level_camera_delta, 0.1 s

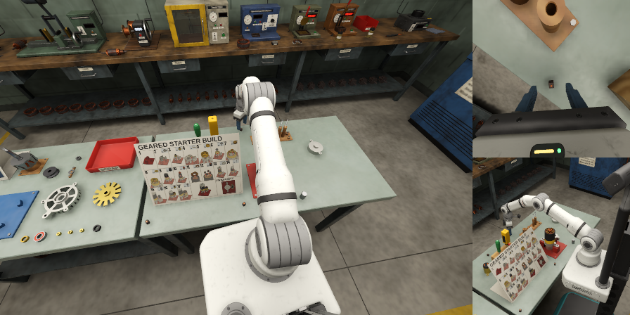R 34 731 801, 0 100 0, -56 0 -83, 58. Base. Head -15 53. Camera 782, 0 80 60, 100 0 0

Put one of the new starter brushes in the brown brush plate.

R500513500499499501469 B500500500 E500500
